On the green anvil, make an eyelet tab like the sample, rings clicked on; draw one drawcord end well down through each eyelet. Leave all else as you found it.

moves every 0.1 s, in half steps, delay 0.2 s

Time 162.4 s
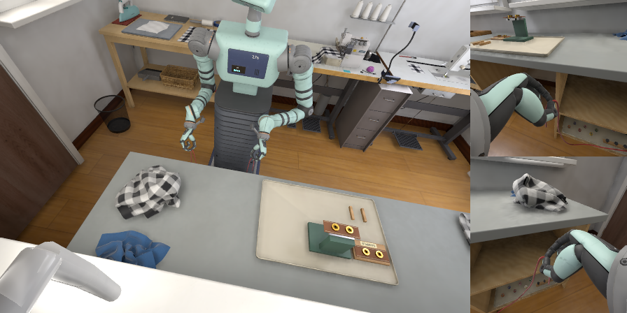C549 R459706429543574449424499435000t514533591i516544592m506538553e471680539 L537706420442574466449500586000t515468591i516457592m505462553e612677497

hold
hold
R501494502500500500500 L499494503500500500500
hold
R499478498500502500500e496502495 L499480496
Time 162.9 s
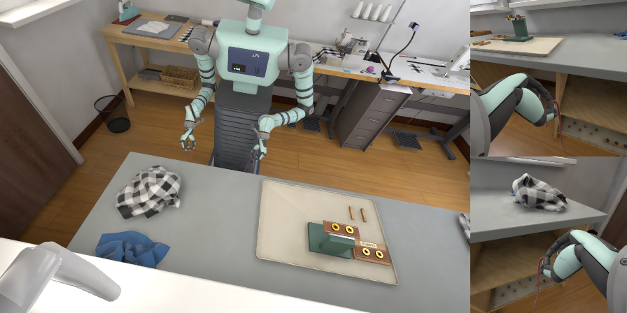C549 R459706429543574449424499435000t514533591i516544592m506538553e472679539 L537706420442574466449500586000t515468591i516457592m505462553e612676497

R499452492500504500500e481504490 L499454485500498500500
R499428485500504500500e466508478 L498430477499494498500
R499408479500506500500e458512460 L496412472499494498500
R496398478503508501500e451514443 L499402468501494497500
R495394476503508501500e448510428 L505398466501492497500
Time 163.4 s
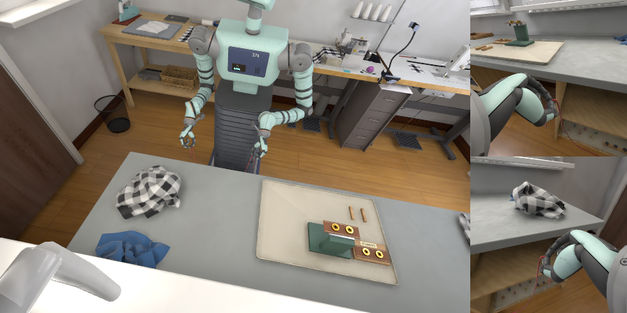C549 R459697427542575448423500437000t514533591i516544592m506538553e468680537 L536698417443574465448500585000t515468591i516457592m505462553e610677494

R495394474e447506413 L510400464499492498500
R494396472500504500500e447500402 L514402463500494500500
R491398471e449492391 L518404463500496500500e455498436
R491398469e451480386 L525404463e471486421
R490398467e462470380 L530406461e480478416
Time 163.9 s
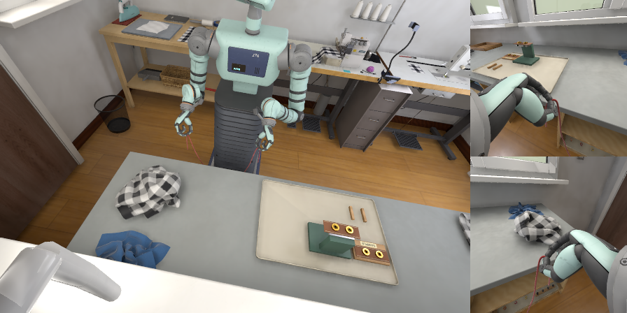C549 R457669419539575447419500442000t514533591i516544592m506538553e454682516 L538672407446576463443499582000t515468591i516457592m505462553e595681484

R490398467e476462379 L533408462e485472414
R488400468e490454382 L537408463e480468416
R488400466e496446386 L539410462e480462418
R489408470e496442401 L539412462e480456422
R491424476e497446422 L540414464e487452424
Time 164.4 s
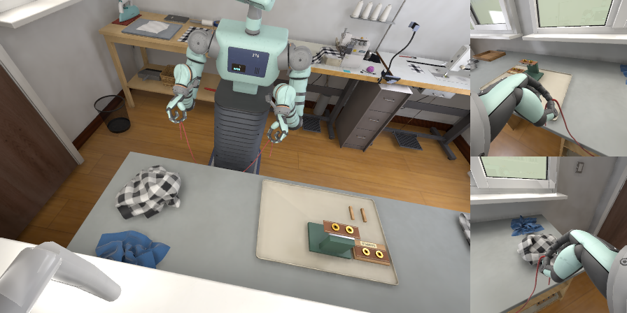C549 R454642410539575447419500442000t514533591i516544592m506538553e446674484 L547647396446576463442499581000t515468591i516457592m505462553e588674462

R492444484e505460445 L534426470e494454436
R495464491e511476466 L526442478
R499478498e503486484 L517460487
R499488503e487492494 L509476495
R499492503e480494499 L504486500
